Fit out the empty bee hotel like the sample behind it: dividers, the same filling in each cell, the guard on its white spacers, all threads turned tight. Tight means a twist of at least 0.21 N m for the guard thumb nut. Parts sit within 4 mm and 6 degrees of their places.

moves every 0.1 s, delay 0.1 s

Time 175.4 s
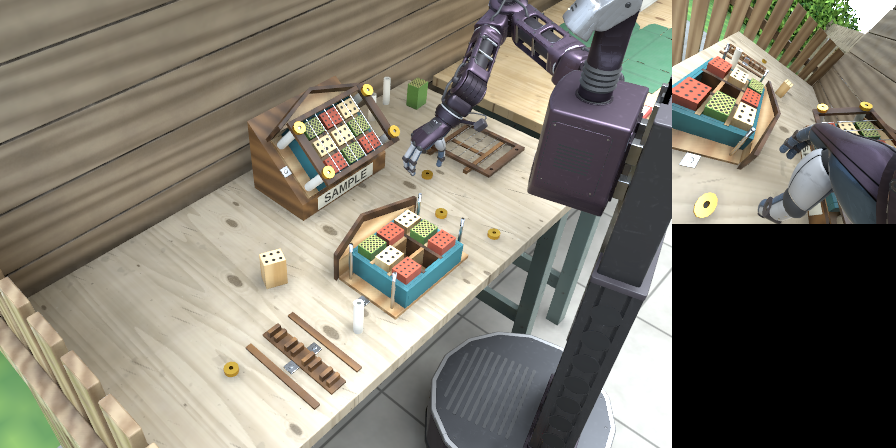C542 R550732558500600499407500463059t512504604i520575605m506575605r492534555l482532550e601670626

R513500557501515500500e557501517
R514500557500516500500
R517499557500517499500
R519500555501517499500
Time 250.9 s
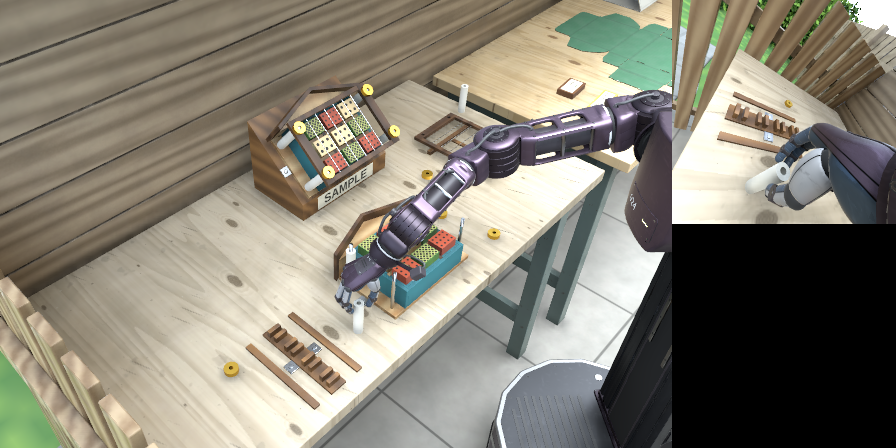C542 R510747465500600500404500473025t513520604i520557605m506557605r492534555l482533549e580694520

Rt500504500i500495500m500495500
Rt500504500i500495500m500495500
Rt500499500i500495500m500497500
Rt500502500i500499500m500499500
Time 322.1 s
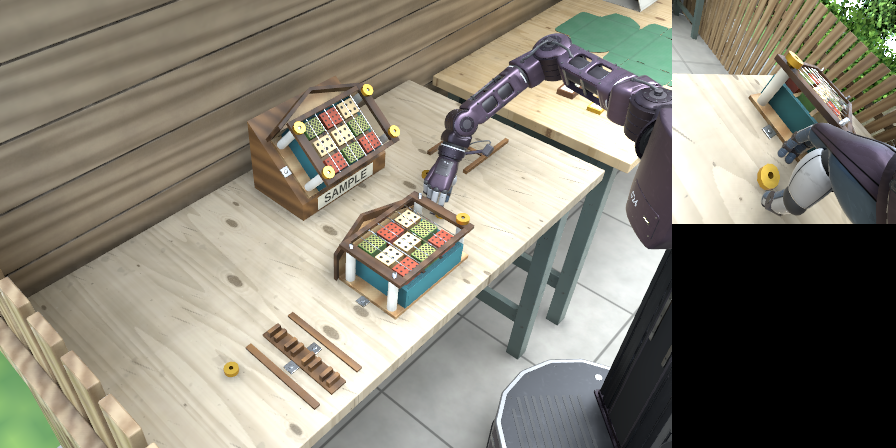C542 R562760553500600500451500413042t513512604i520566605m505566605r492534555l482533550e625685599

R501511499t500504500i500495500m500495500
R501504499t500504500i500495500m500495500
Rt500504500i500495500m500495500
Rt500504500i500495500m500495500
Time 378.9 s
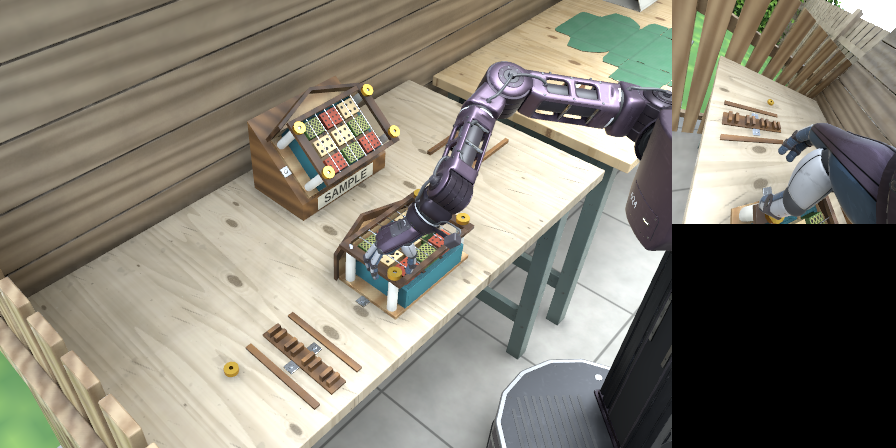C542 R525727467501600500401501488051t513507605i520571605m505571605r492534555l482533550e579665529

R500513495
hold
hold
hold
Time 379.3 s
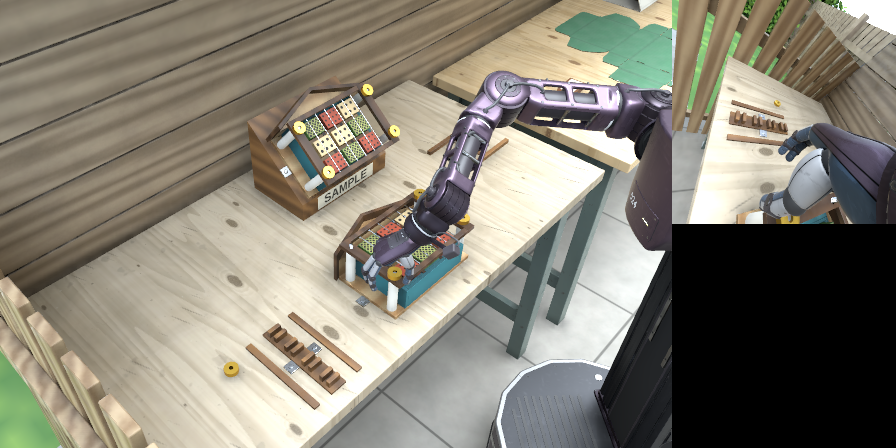C542 R525731466501600500401500486050t513508605i520571605m505571605r492534555l482533550e579668527

B502502499
B506507496
B514515491
B521523486
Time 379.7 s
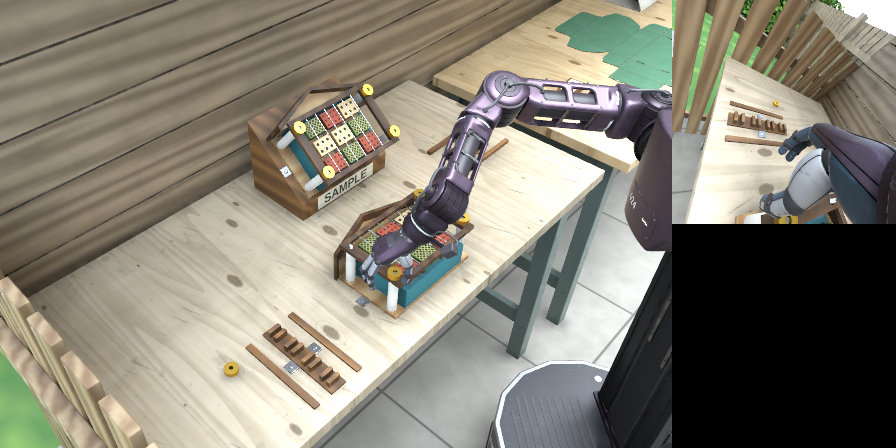C542 R523731466500600499401500487050t513508605i520571605m505571605r492534555l482533550e578668527

B528530482
B534535479
B539540475
B543545472
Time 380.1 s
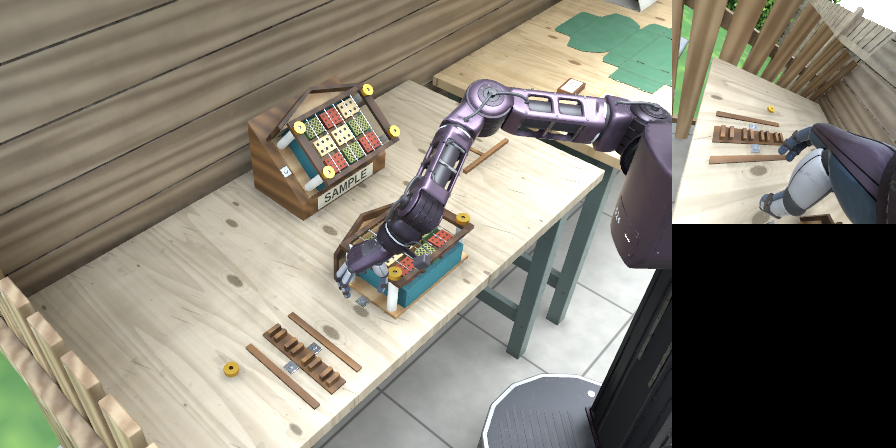C542 R510731460500600500400500492050t513508605i520571605m505571605r492534555l482533550e569669519

B546547471
B548550470
B548550470
B547549470
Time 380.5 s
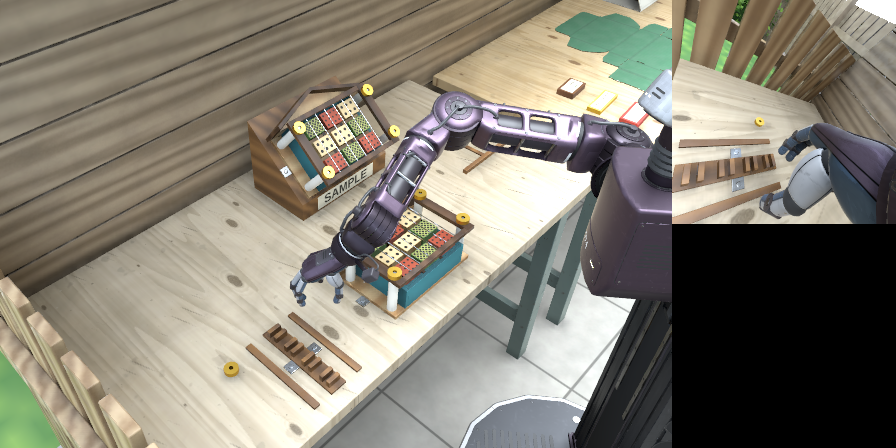C542 R488731454500600500400500501050t513508605i520571605m505571605r492534555l482533550e553668508

B545546472
B542543474
B537538477
B531533480
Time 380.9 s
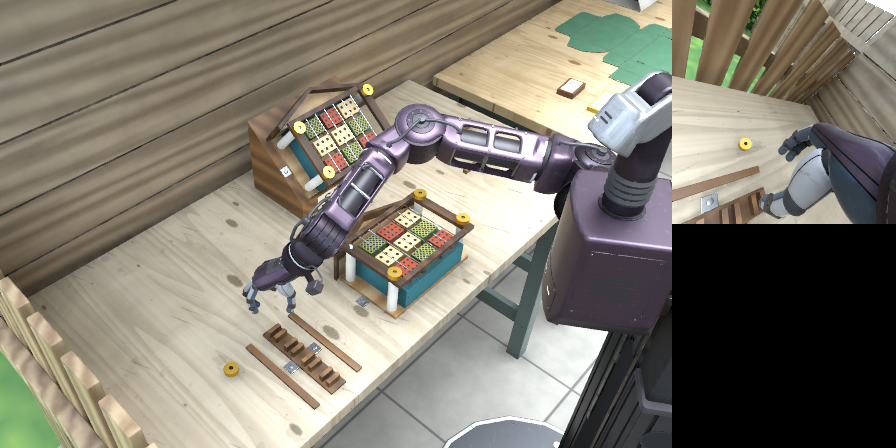C542 R467731449500600500400500509050t513508605i520571605m505571605r492534555l482533550e536668498

B525526484
B518519488
B511512493
hold
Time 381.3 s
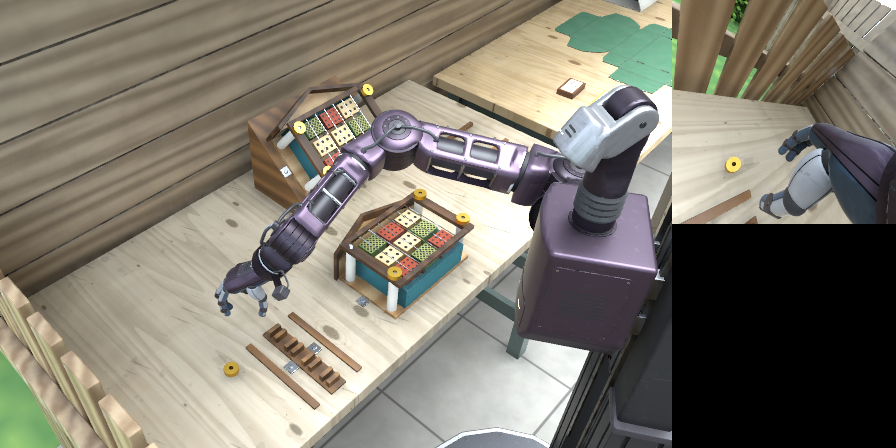C542 R457731448500600500401500513050t513508605i520571605m505571605r492534555l482533550e526668493

hold
hold
hold
hold
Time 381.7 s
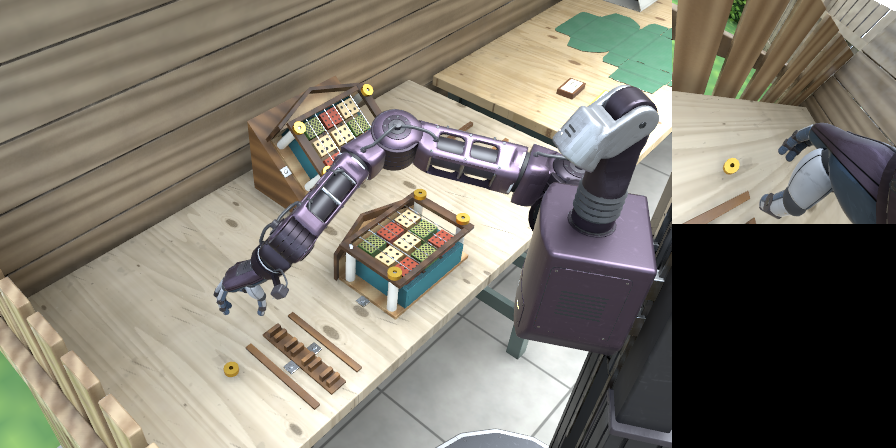C542 R457731448500600499401500514050t513508605i520571605m505571605r492534555l482533550e525668493

hold
hold
hold
hold
hold
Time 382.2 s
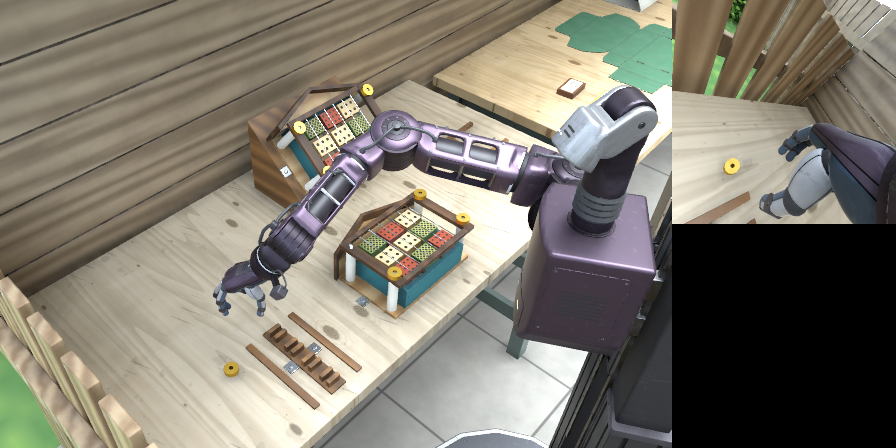C542 R456731448500600499401500514050t513508605i520571605m505571605r492534555l482533550e525668493

R498505496500496500500
R496511493500492500500
R492519488500487500500
R489524485500484500500
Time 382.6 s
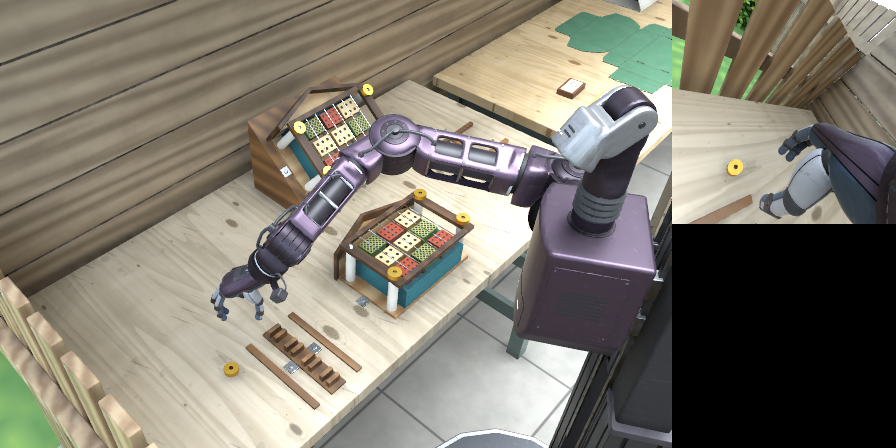C542 R455734447501600500400501507050t513508605i520571605m505571605r492534555l482533550e525670492

R488529484500482501500
R489531485500482501500
R491532487501483501500
R492530489500486501500
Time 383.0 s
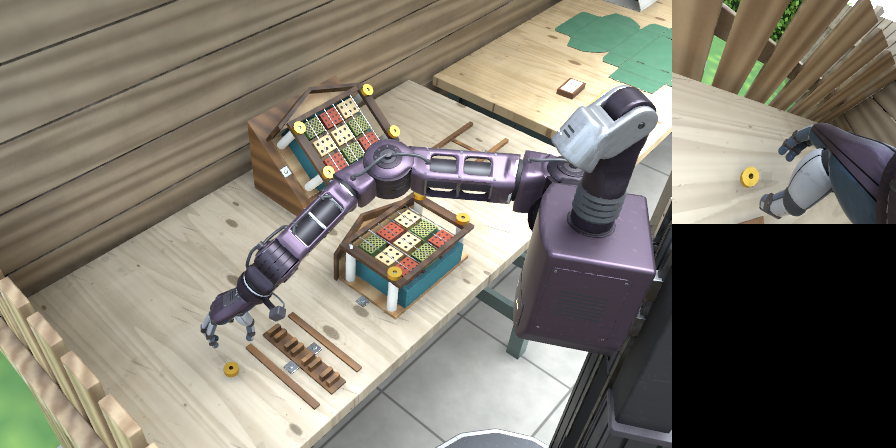C542 R450746441501600500402501483050t513508605i520571605m505571605r492534555l482533550e523680487

R495526493500492501500
R498522497
R501513499
R501505499500500500500
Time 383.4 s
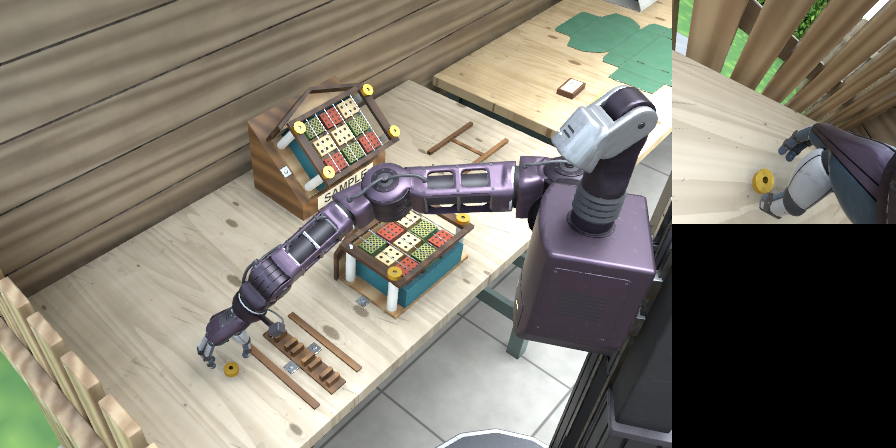C542 R448756439500600500404500473050t513508605i520571605m505571605r492534555l482533550e523690482

hold
hold
hold
R501507500t500505500i500495500m500495500
R501514500e503516498
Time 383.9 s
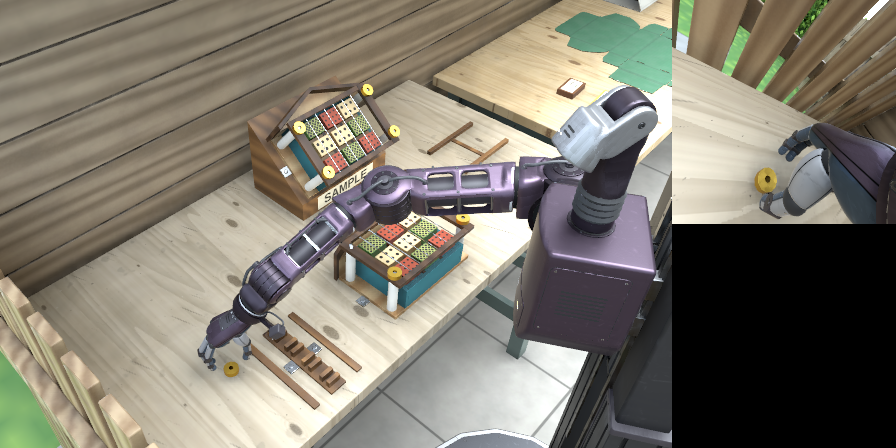C542 R448756439500600500404500473050t513508605i520571605m505571605r492534555l482533550e523691482

R501519499i500495500e504523496
R501517499t500504500i500495500m500495500e504521496
R501511499t500504500i500495500m500495500
Rt500504500i500495500
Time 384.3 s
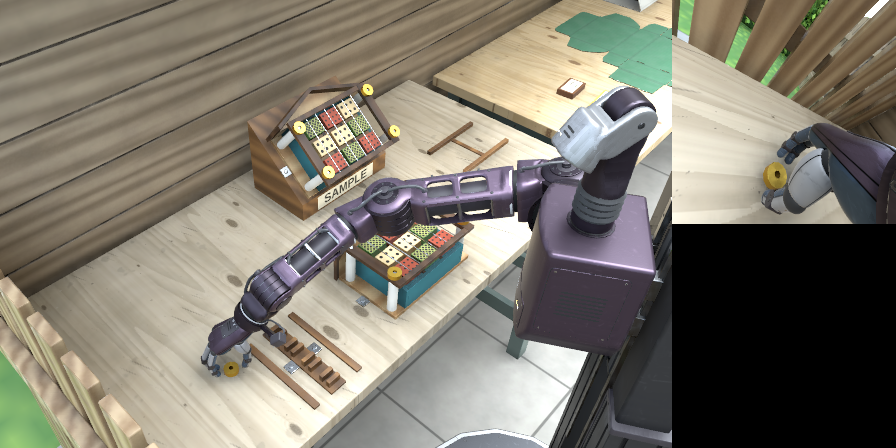C542 R448763439500600500404500473040t513513605i520565605m505565605r492534555l482533550e524698480

Rt499504500i500495500m500496500
Rt499504500i500495500m500496500
Rt500504500i500495500m500496500
Rt500505500i500495500m500496500
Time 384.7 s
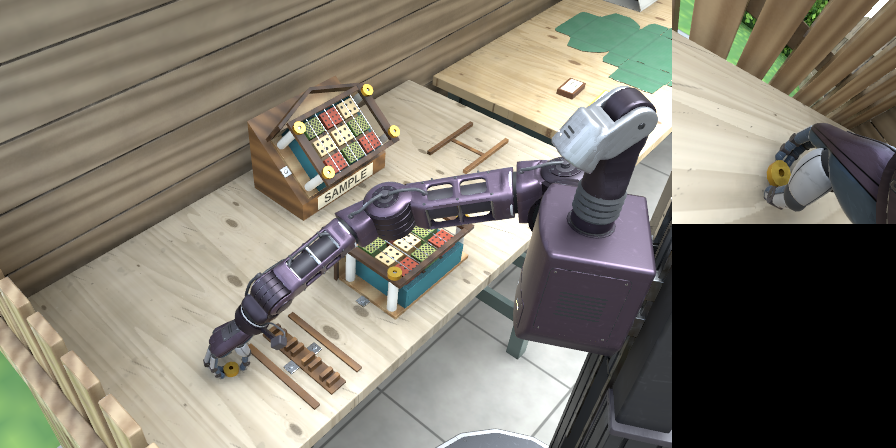C542 R448764439500600500404500473030t513517605i520560605m505560605r492534555l482533550e524699480

Rt500505500i500494500m500496500
R501498500500499500500t500501500i499499500m500500501
R502489500500497500500t501506499i499497499m500499499
R504479503500494500500t501511497i499496498m500497498r500500498l501500498
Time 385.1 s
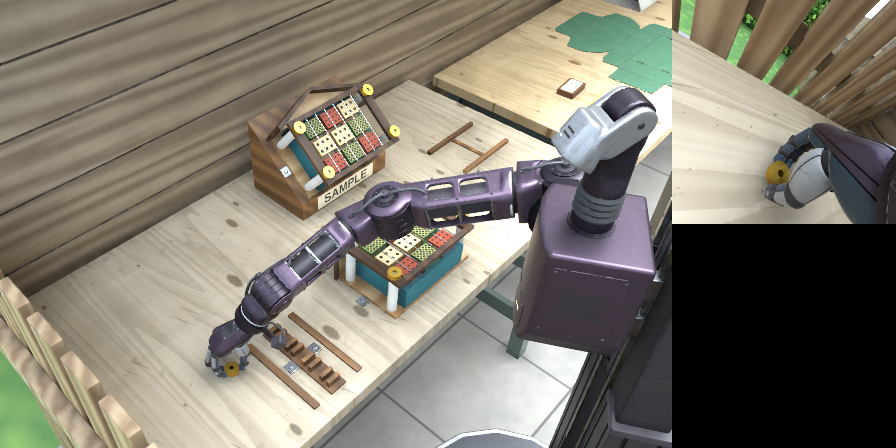C542 R448763439500600500404500472025t512519605i520556606m505557606r492534555l482533550e524699480

R512470512500489500500t501514497i499493498m500494498
R523468522500485500500r500500497
R532470532500482500500t501512497i499492498m500494498l501500498
R538475537500482500500r500500498
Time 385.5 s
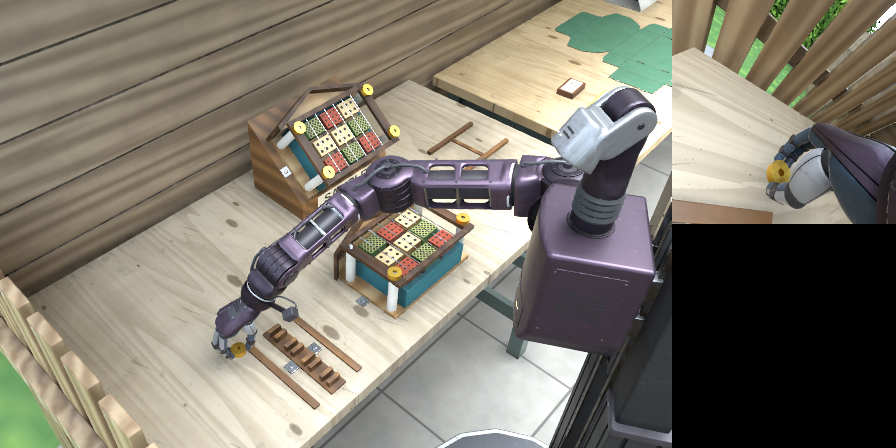C542 R454752444500600500410500457023t512521605i520556606m506557605r492534553l482533548e525693492

R540478539500482500500r500500498l501500498e527484558
R540479539500481499500e528485551
R540479539500481499500r500500498l500500498e531486547
R540480539500481499500
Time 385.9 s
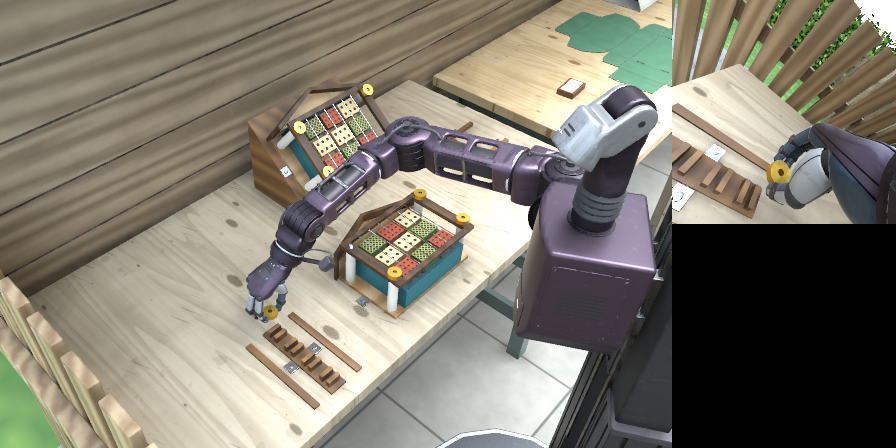C542 R469744460499600501423500436022t512521605i521556605m506556605r492534551l483533546e535686515

R540479539500481499500r500500498l500500498
R540479539500480499500
R539480539500481499500
R539480539500481499500t502513497r499501498l500501499
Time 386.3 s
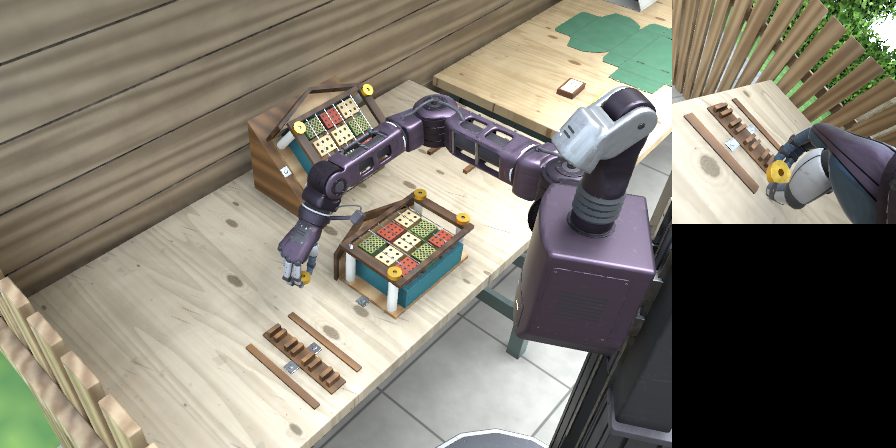C542 R482737474499600500439500421022t512521605i521556605m506556605r492534549l483533544e549683531

R540480539500481499500
R540481538500481499500e535493520
R537489535500482499500
R531498531500484499500
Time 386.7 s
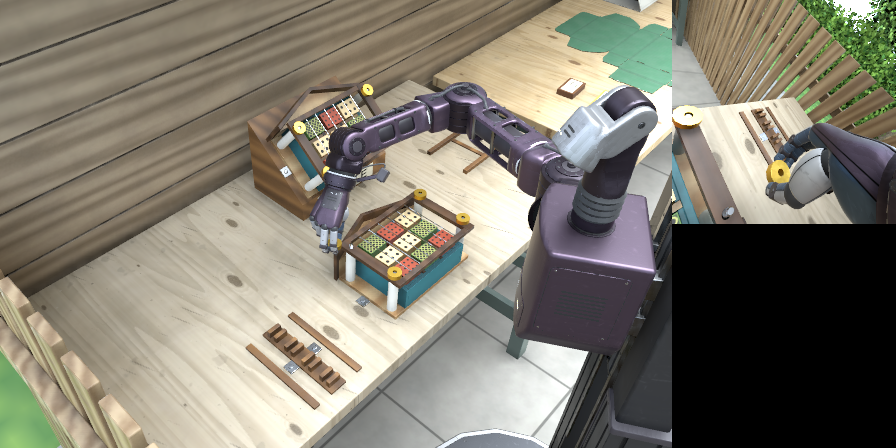C542 R498729490499600500461500408022t513521605i521556605m506556605r491534548l482534543e564682541

R521510520500489499500
R509517509
R503514502
hold
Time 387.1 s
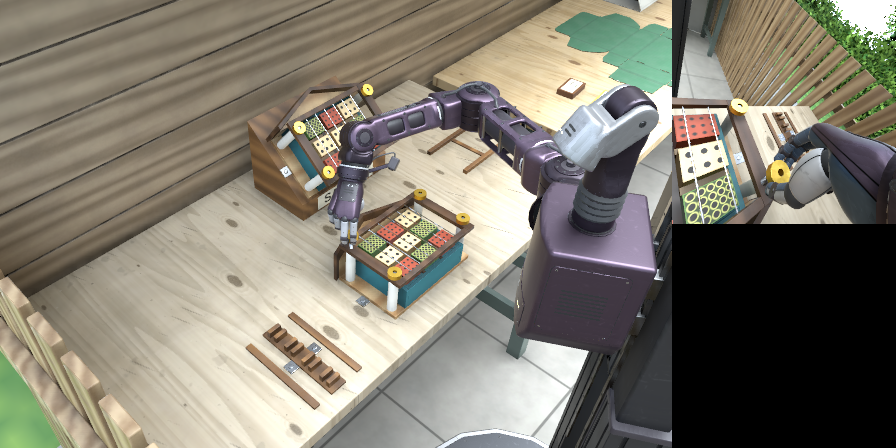C542 R507732499499600500476500403022t513521605i521556605m506556605r491534548l482534543e572683544

R501500499
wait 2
R500500499500500499500
R499502498501500498500
R499503498501500498500
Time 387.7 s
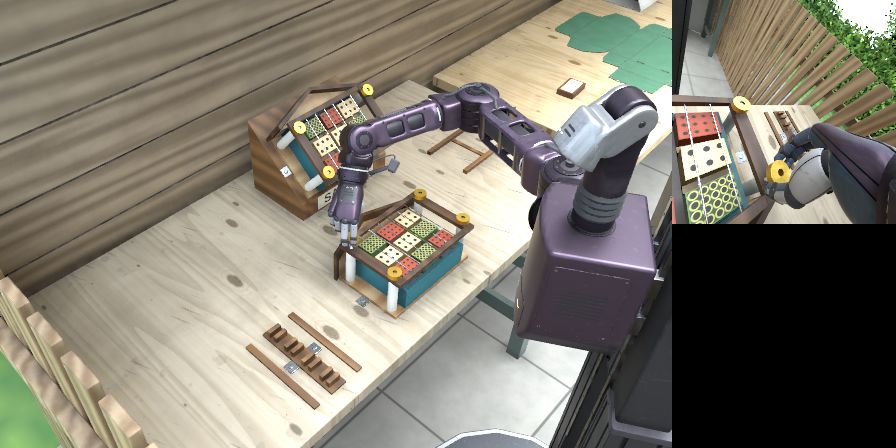C542 R507733499500600500476500403022t513521605i521556605m506556605r491534548l482534543e571684544

R500502498
R501502499
R501502499
R500502499
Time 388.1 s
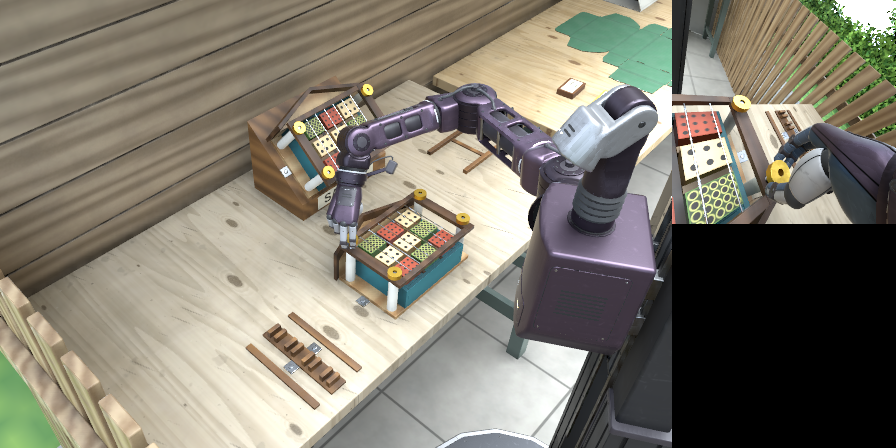C542 R507734499502600501476501403022t513521605i521556605m506556605r491534548l482534543e570684544

R500502498
R500503499
R501504499
R501505499
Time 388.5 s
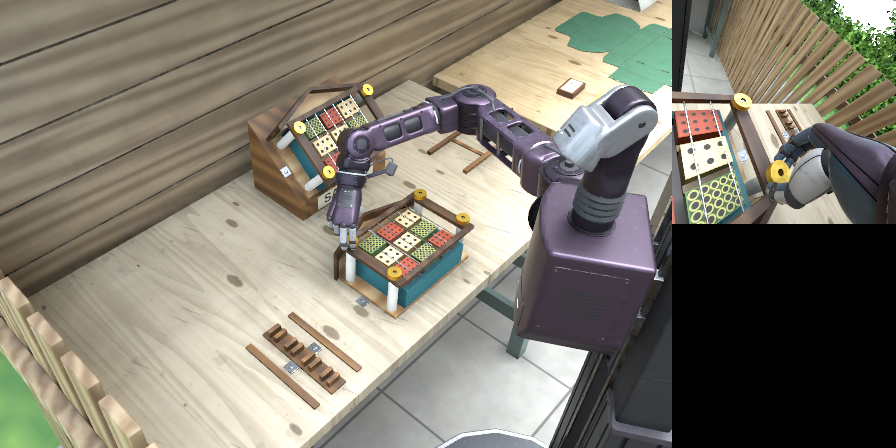C542 R507736499502600501476501403022t513521605i521556605m506556605r491534548l482534543e570685544

hold
hold
hold
R502501489t501507498i499496499m500497499r500501500
R504502480t500501500i500499500m500499500r500500499
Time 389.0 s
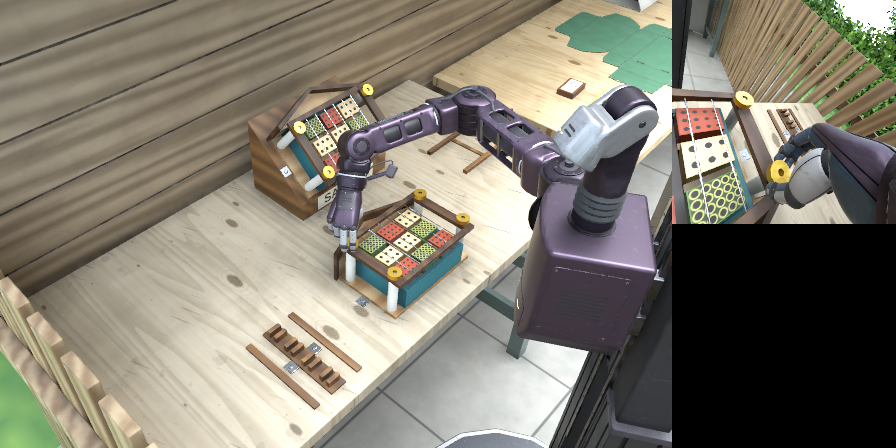C542 R507737499502600501476501403022t513521605i521556605m506556605r491534548l482534543e570685544

R505502476t501500500i500503500m500503500r500499500
R503501478t501503500i501507501m500507501r500499500
R498501482t500504499i500510500m500508500r500500501l500500501
R493501487t497506499m500506501r500501504l500500503
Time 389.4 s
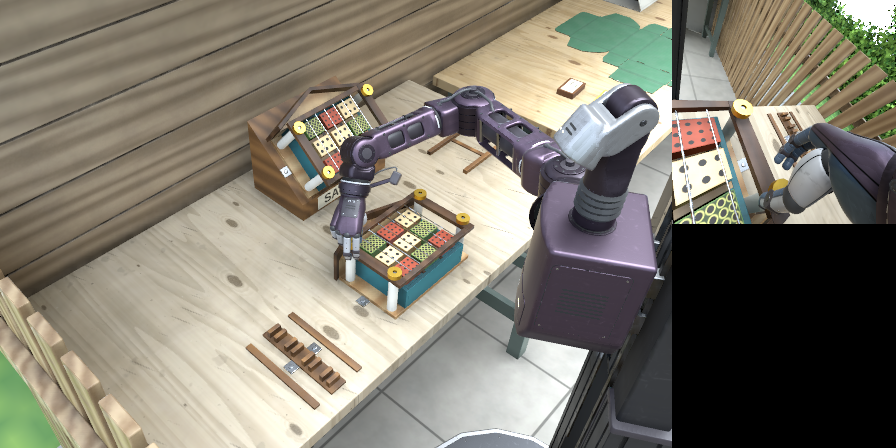C542 R508737494502600501476502403034t514509605i520555605m506556604r491534548l482534543e569686543

R489501492t495507499r500500504l500499503
R486500496t492508499l500499505
R485501501r500500502e491497496
R486501506500500501500t489501499r500500502e494499497
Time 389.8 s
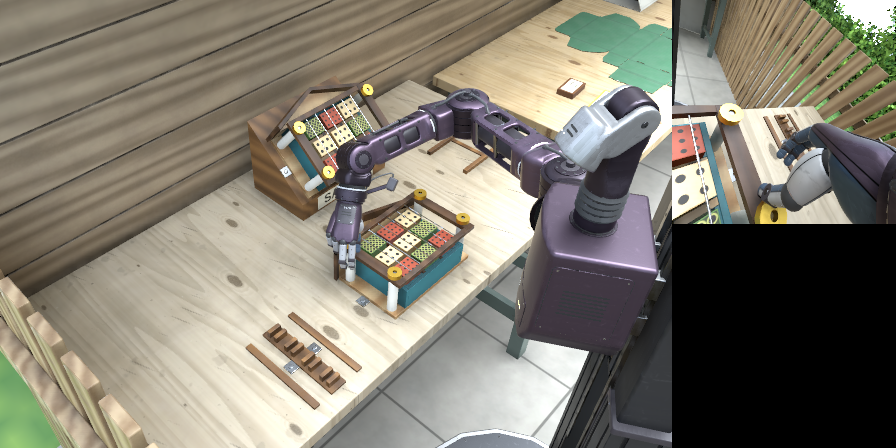C542 R506737489502600501476501403034t520517604i520564605m506563605r492534551l482533547e566686541

R490501511t490497500e498500499
R496501513t492494500r500500502l501500501e502501501
R502501512t495492501
R506500510t499490501r500500502
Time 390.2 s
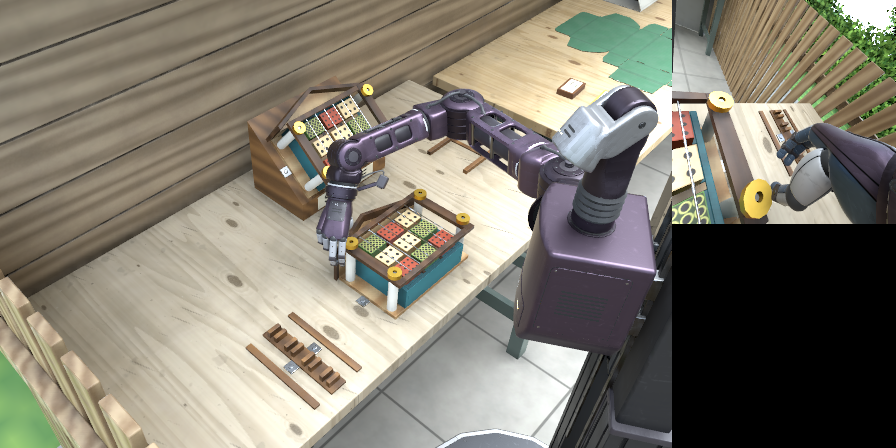C542 R501737491501600501475501403028t510523603i520564605m506563605r492534553l482533549e564686541

R510500506t502491501
R513500501t504494501
R514500496t507495501
R513499493499500500500t510498501
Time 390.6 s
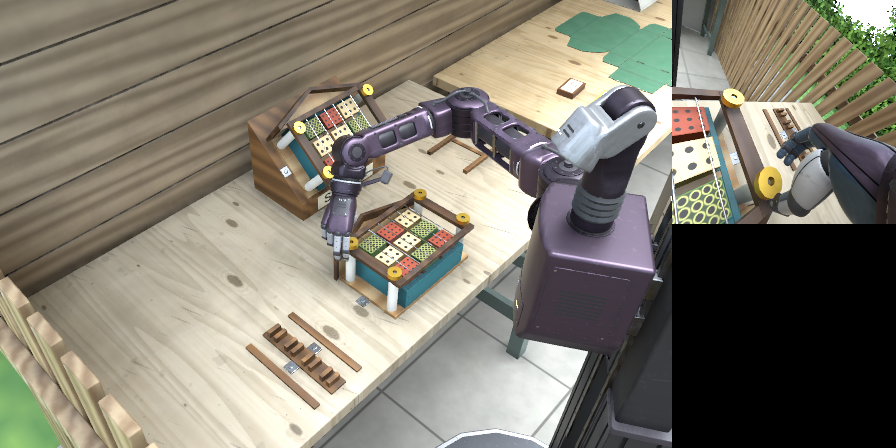C542 R504738495501600501476501403038t503512603i520564605m506563605r492534555l482533550e568686542

R510499489t512502501
R506500486t512508501
R500500485t510512500
R495500486t505515500
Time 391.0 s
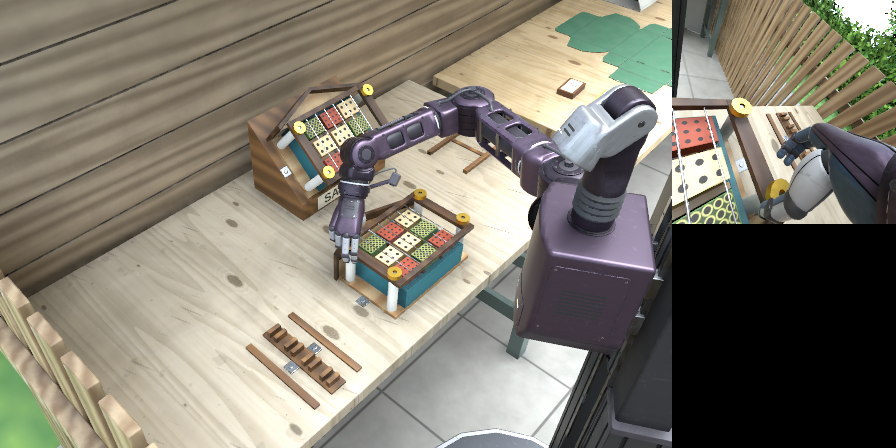C542 R508738493501600500476500403048t511503604i520564605m506563605r492534555l482533550e570686543

R490499490500500501500t501515499
R487499495t498513499
R486499500
R487500505t494503500
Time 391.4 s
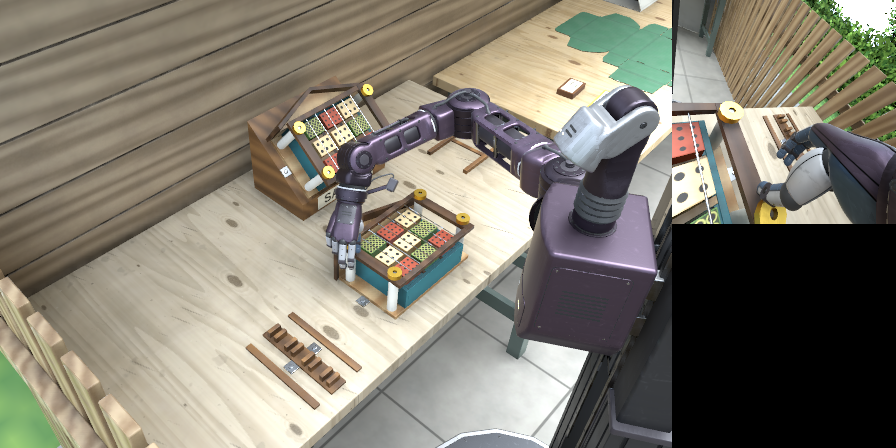C542 R505737489500600500475500403033t522518604i520564605m506563605r492534555l482533550e566686542

R490501509t493499501
R494501512t491495501
R500501512t489491502
R506501512t490487502
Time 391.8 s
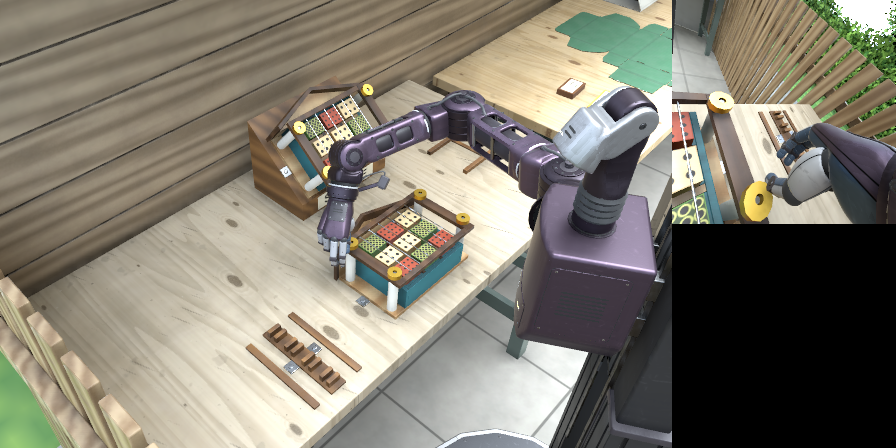C542 R502737491500600500476500403023t518528602i520564605m506563605r492534555l482533550e564687541

R511501509t493483502
R514501504t498482502
R515501498t503484501e511496505
R514500493t507490501
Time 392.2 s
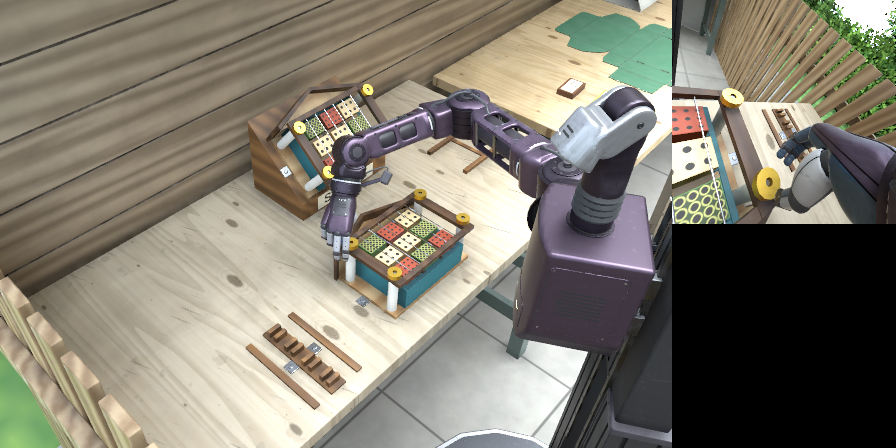C542 R503737495500600500476500403031t503520603i520564605m506563605r492534555l482533550e568687543

R510499488t510496501
R506500486t512502501
R500500486t512508501
R495499486t509513501
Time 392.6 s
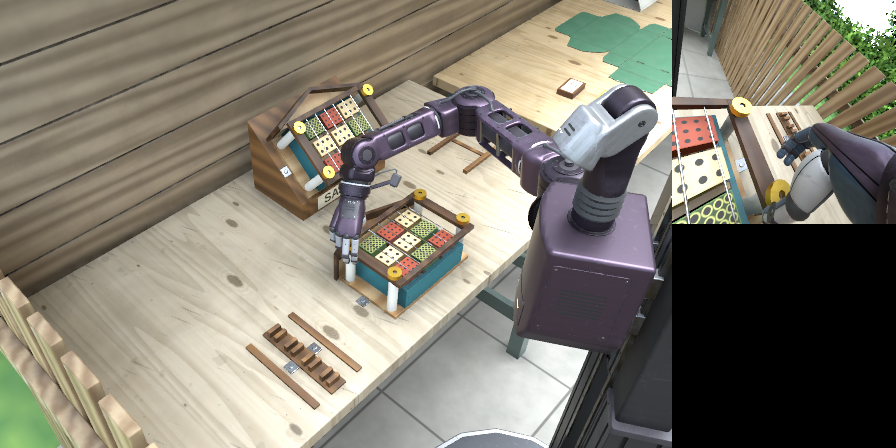C542 R508738493500600500476500403051t508500604i520564605m506563605r492534555l482533550e570686543

R490499489t504516500
R487499494t500517500
R485500500t497515499
R486500505t494510500
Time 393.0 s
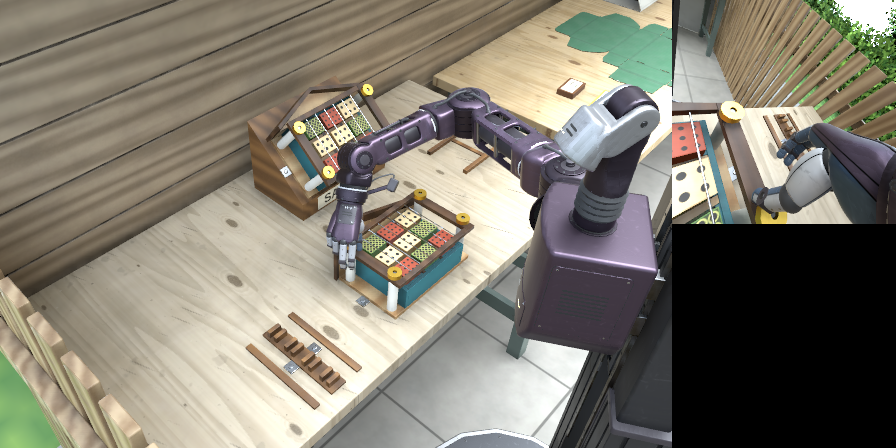C542 R506738489501600500475500403039t524511604i520564605m506563605r492534555l482533550e566686542

R489501509t492504500
R494501512t491498501
R500501513t489493501
R505501512t488488502
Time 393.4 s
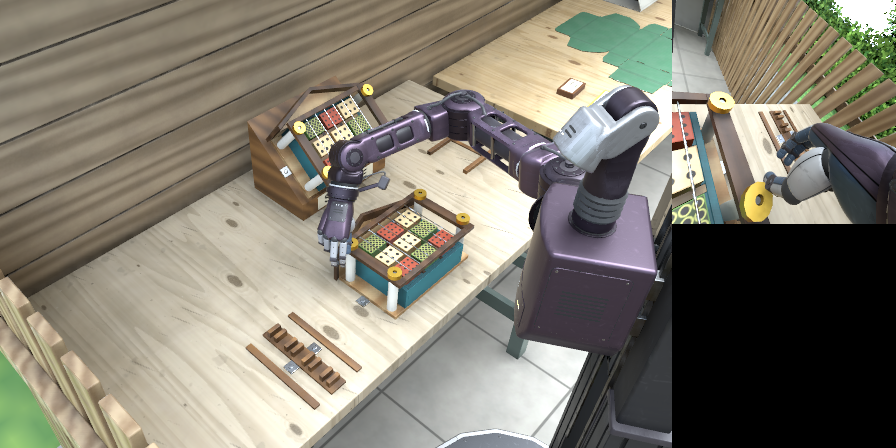C542 R502737491500600500475500403022t520529602i520564605m506563605r492534555l482533550e565686541

R510502509t490483502
R514502505t495479503
R515501499t500479502
R515501494t505483502
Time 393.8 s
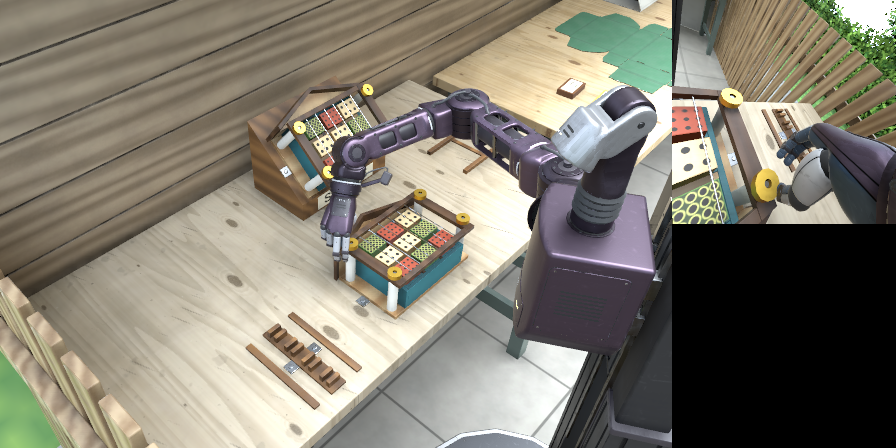C542 R504738495500600500476500403029t501522602i520564605m506563605r492534555l482533550e568686542

R511500488t509491501
R506500486t512499502
R501500485t514505502
R496499485t513511501
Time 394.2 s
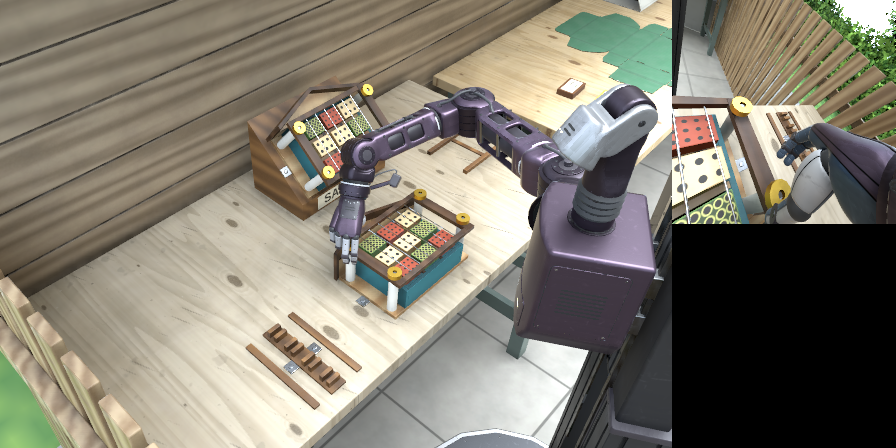C542 R508738493500600500476500403050t503501603i520564605m506563605r492534555l482533550e570686543

R491499488t509516501e490497496
R487499492t503519500
R485500499t497520500
R484500504t493520499
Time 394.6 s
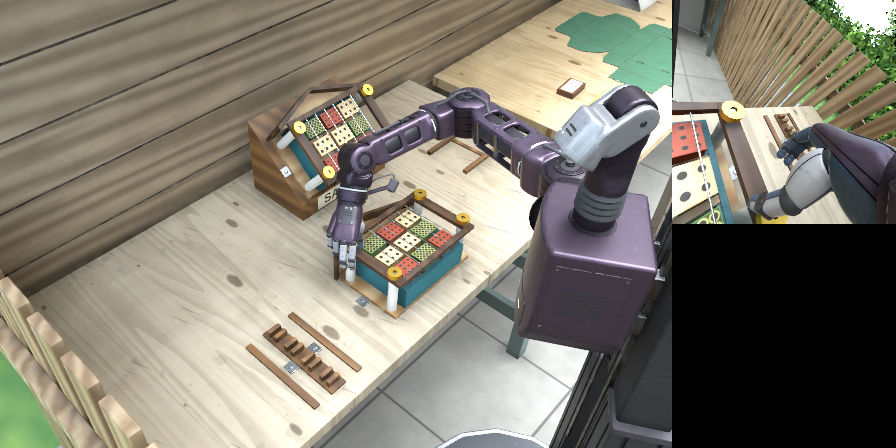C542 R506738489501600500475500403049t525502604i520564605m506563605r492534555l482533550e566686542

R484500510t489521499
R486500513t483520499
R490500515t477518499
R495500514t473514500
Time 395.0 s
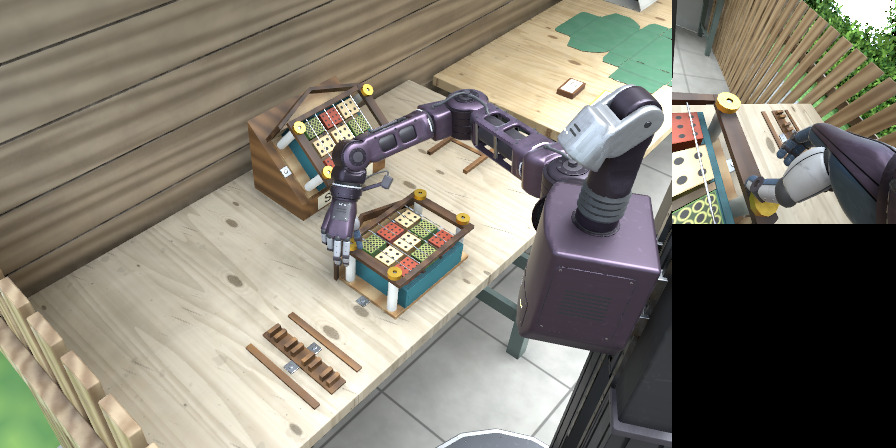C542 R504738493501600500475500403037t537514602i520564605m506563605r492534555l482533550e565686541

R500500511t470509500
R504499506t468504500
R507499499t468499500
R507499493t471495499
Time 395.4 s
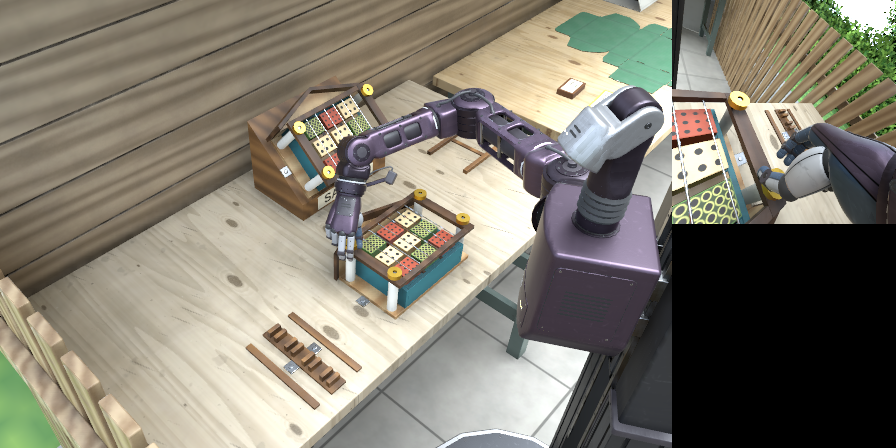C542 R506738496501600500475500403023t528528602i520564605m506563605r492534555l482533550e569686543

R505500487t475493499
R501500483t477493498
R495500483t481494497
R490500484t484498497
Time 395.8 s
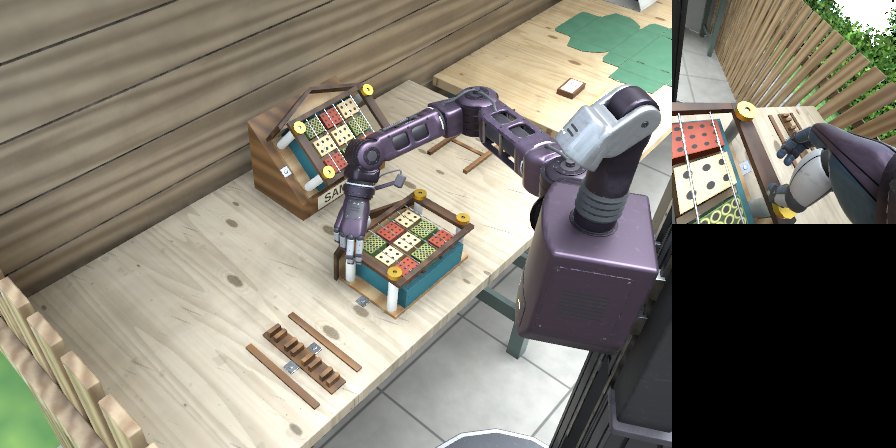C542 R510738493500600500475500403031t512520603i520564605m506563605r492534555l482533550e571686544

R484500489t486503497
R479500494t487509497e484498493
R476500501t485513497
R475500508t482517497
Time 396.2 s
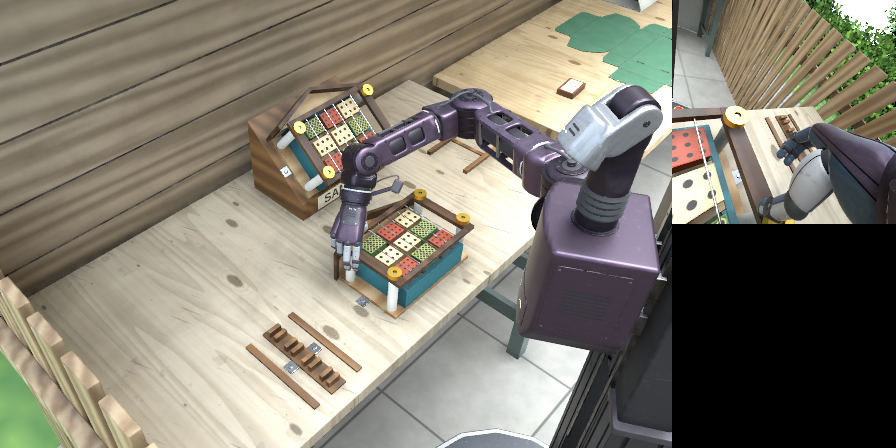C542 R508738489501600500474500403047t513504604i520564605m506563605r492534555l482533550e567686542

R476500515t478518497
R479501521t473518497
R485501525t468516497
R491501526t465510498
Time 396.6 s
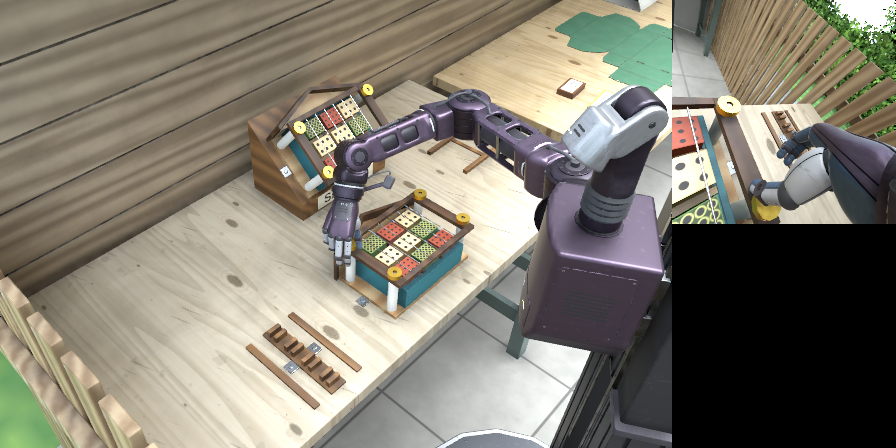C542 R504738492502600500474500404036t533515603i520564605m506563605r492534555l482533550e565686541

R499500519t464503499
R505499510t463495500
R506499499t472501497
Rt501495501
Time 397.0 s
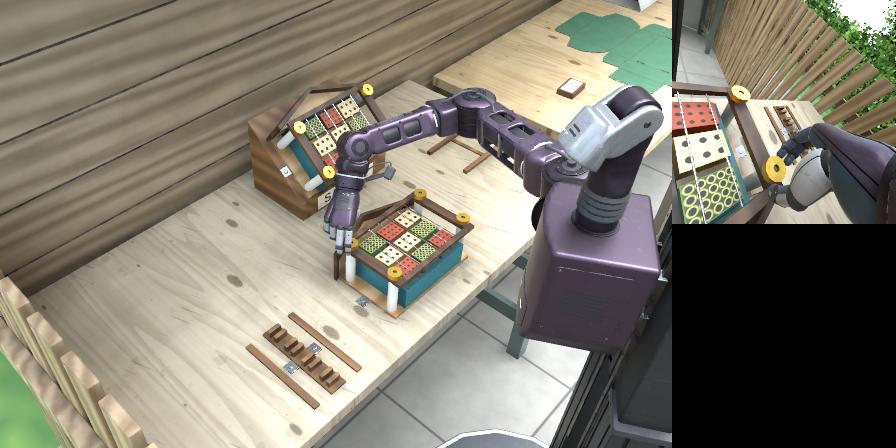C542 R505738499500600500475500403029t503522603i520564605m506563605r492534555l482533550e570686543

Rt511493502
Rt513495502
Rt510497501
R500500499
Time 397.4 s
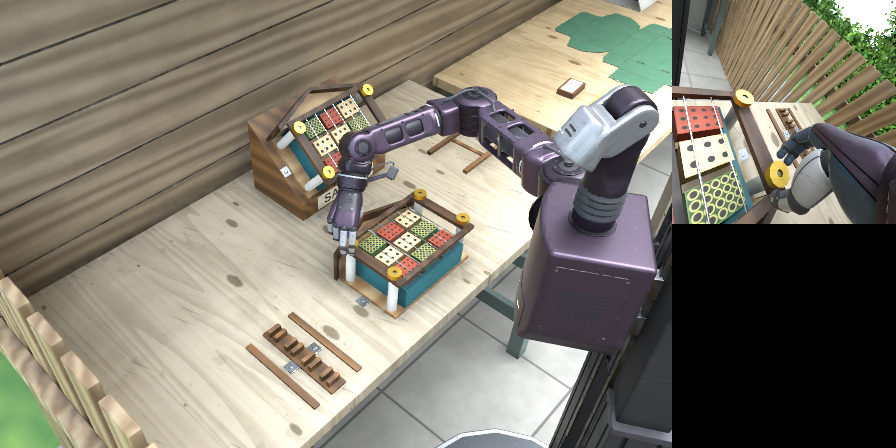C542 R507737499500600500476500403035t507516604i520564605m506563605r492534555l482533550e571686544

Rt507504501i497494500m498494500
Rt504513501i499494501m497494502
Rt504517499i499490499m498489497
Rt502519498i500489498m500488496
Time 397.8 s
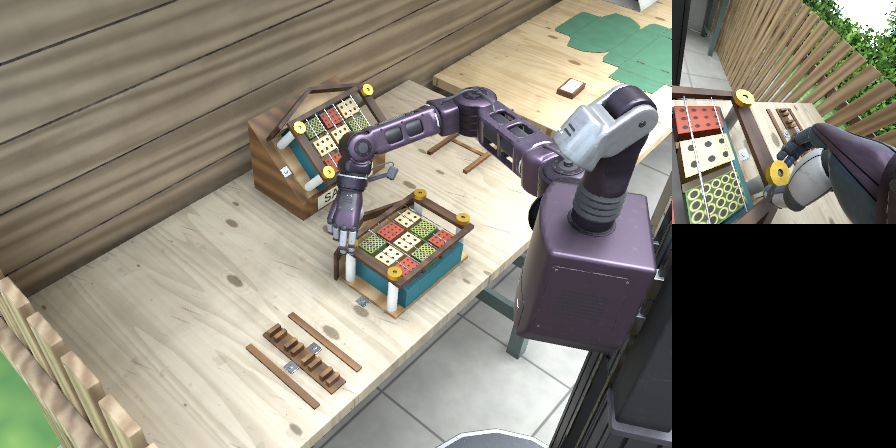C542 R507737499500600500476500403028t515519605i518560605m504559606r492534555l482533550e571686544

Rt503524495i499487497m501488495
Rt502525493i499487496m501488495
Rt501526493
Rt500527492
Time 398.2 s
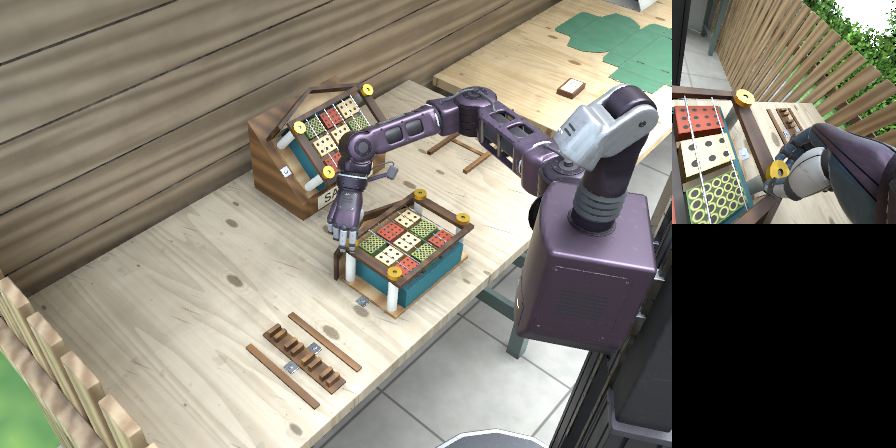C542 R507737499500600500476500403021t516522607i519557605m503556605r492534555l482533550e571686544

hold
Rt501526492m500488494
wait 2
R500499498500512500500
R500499498500523500500
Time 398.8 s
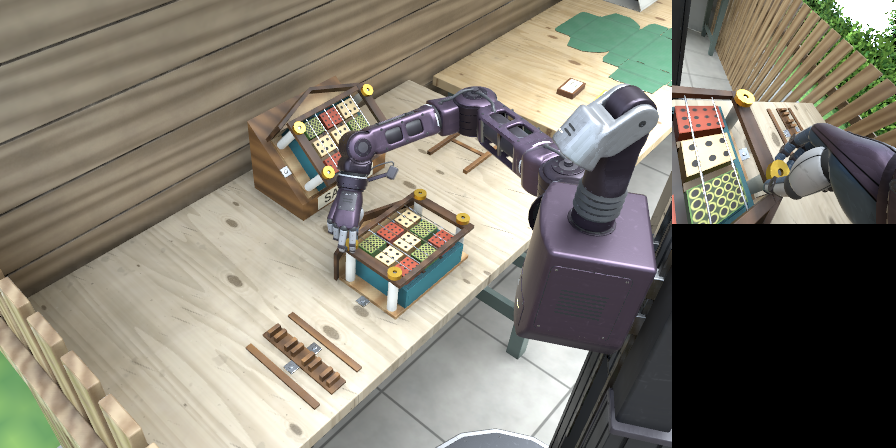C542 R507737499500600500475501403020t516523607i520556605m502555604r492534555l482533550e571686544

R501500498499530501500e519493507
R501500499500531501500
R500500499500531500500
R500500498500530500500
